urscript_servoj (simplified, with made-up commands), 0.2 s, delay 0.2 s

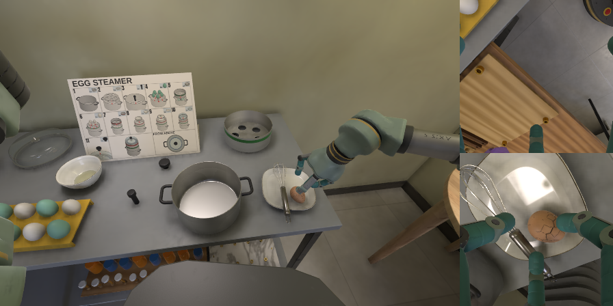R joints 91 50 -101 111 -116 74 15, 500 -192 76, 17 25 -95, -87 -41 -26, 48, tips 0 -33 146, 27 16 146, -27 16 145. L joints 105 23 78 115 -70 -109 -14, 165 587 213, 0 0 -100, 0 -100 0, 142, tips 0 82 147, 71 -41 147, -71 -41 147. Torso joints 378. Base. Head 4 44. Camera 107 6 566, 71 5 -70, 7 -100 0
right: servoj([1.5933, 0.8710, -1.7655, 1.9397, -2.0203, 1.2881, 0.2690])
right: rq_move(169)
right: set_thumb([0.000, -0.033, 0.146])
right: set_index([0.027, 0.016, 0.146])
right: set_middle([-0.027, 0.016, 0.145])
left: servoj([1.8385, 0.3966, 1.3531, 2.0105, -1.2278, -1.9056, -0.2503])
left: rq_move(0)
left: set_thumb([0.000, 0.082, 0.147])
left: set_index([0.071, -0.041, 0.147])
left: set_middle([-0.071, -0.041, 0.147])
set_torso([0.378])
set_base([0.000, 0.000, 0.0000])
set_head([0.0707, 0.7688])

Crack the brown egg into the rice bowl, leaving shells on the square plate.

right: servoj([1.5034, 0.8795, -1.7212, 1.8344, -1.8553, 1.1917, 0.0739])
right: rq_move(152)
right: set_thumb([0.000, -0.037, 0.147])
right: set_index([0.032, 0.018, 0.147])
right: set_middle([-0.032, 0.018, 0.147])
